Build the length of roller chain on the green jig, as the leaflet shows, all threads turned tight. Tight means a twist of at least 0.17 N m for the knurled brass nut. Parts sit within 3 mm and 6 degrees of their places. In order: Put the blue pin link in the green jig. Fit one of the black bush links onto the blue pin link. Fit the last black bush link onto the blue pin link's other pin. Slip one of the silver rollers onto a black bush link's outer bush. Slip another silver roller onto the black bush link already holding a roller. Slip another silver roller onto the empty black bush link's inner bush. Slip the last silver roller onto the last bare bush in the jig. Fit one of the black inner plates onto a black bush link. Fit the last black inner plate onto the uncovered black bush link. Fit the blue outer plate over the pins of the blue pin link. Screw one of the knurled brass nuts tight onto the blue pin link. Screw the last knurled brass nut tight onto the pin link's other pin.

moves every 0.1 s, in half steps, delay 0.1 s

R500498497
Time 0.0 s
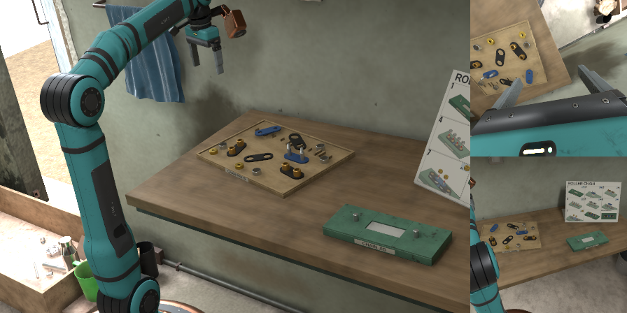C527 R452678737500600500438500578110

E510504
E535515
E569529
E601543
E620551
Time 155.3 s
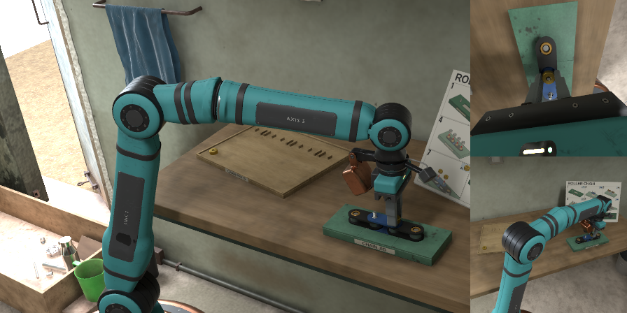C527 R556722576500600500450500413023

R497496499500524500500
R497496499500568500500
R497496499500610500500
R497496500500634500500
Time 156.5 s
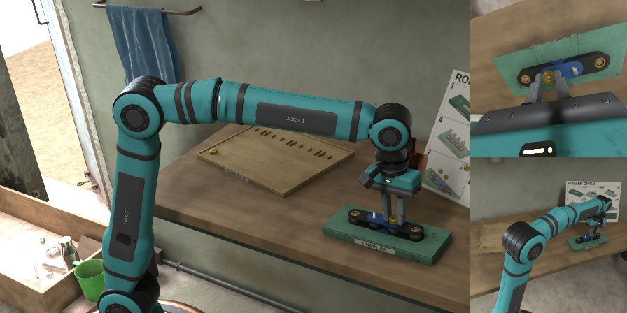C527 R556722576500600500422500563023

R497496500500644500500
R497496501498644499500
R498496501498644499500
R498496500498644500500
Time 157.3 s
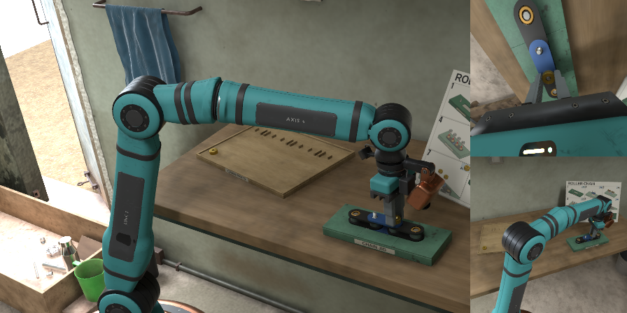C527 R556722576500600501575499566023

R497496500499644502500
R497496501499644502500
R496496501500644500500
R496496500500644500500
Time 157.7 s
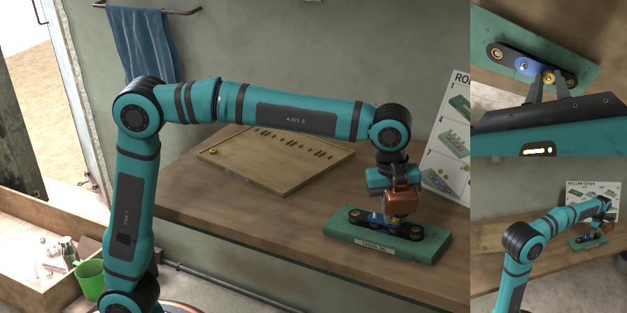C527 R556722576500600500599500489023

R496496501500644500500
R498496501500644500500
R498496501500644500500
R497496500500644500500
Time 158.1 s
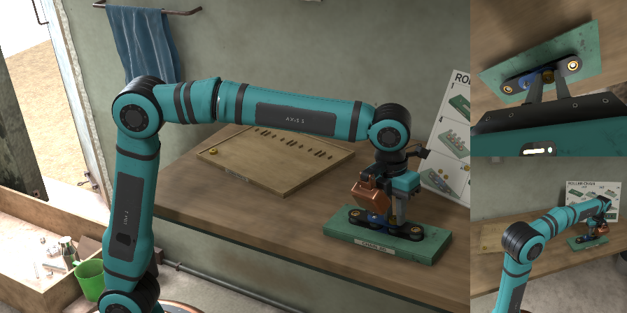C527 R556722576501600500560500420023

R497496501500620500500
R497496501500576500500
hold
hold
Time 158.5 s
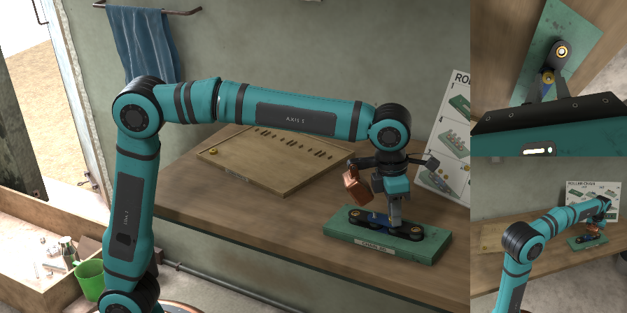C527 R556722576500600500502500400023

hold
hold
R498496500502500500510
R498496500502500500508
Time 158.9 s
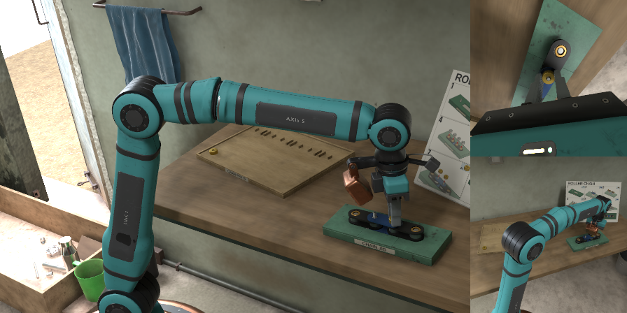C527 R556722576500600500500500400023

R498498500500494500500
R496498500500458500500
R496498500500416500500
R496496500500382500500
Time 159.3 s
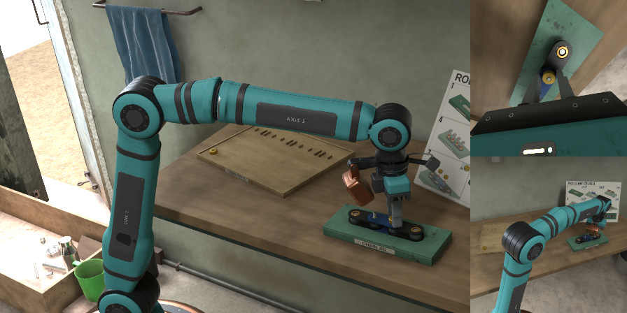C527 R556722576500600500511500401031

R498496500500370500500
R497496501500366500500
R497496501500366500500
R497496500500366500500
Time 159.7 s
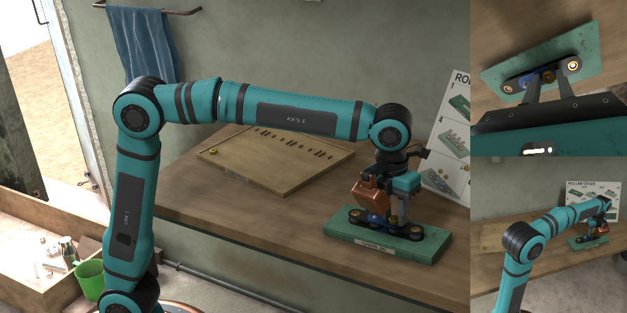C527 R556722576500600500575500434031

R497496500500366500500
R498498501500364500500
R498498500500364498500
R498496500500364498500
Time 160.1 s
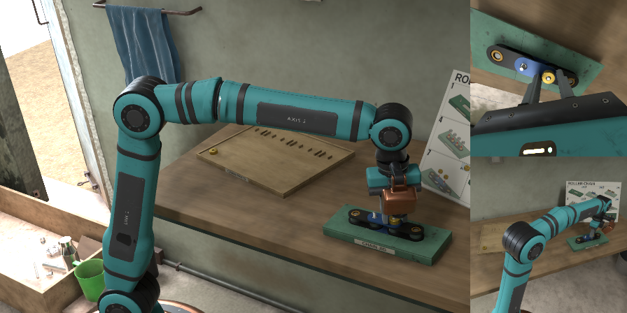C527 R556722576499600500600501505031

R496496499500366498500
R496496501500366500500
R497498501500366500500
R497496500500366500500
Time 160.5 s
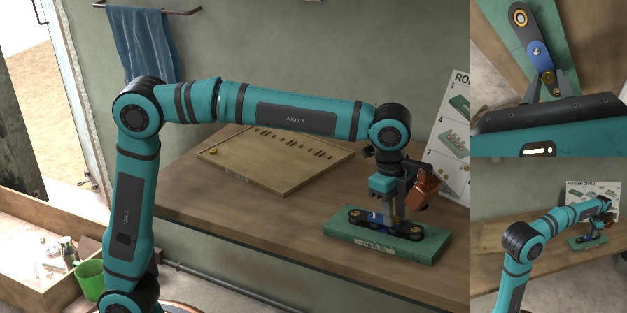C527 R556722576500600500569500573031

R497496500500364500500
R497496499502364499500
R498496501502364499500
R498498500502366500500
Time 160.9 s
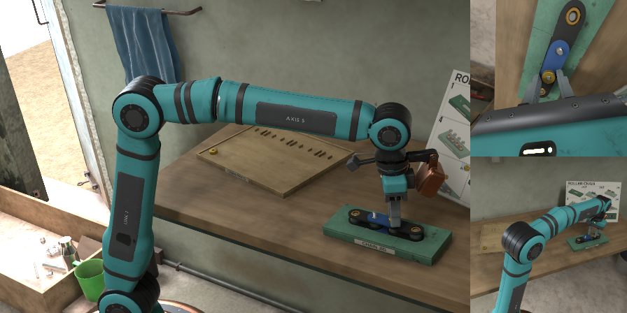C527 R556722576500600500498500600031

R498496502500366500500
R497496501500366500500
R497496501500366500500
R497496500500366500500
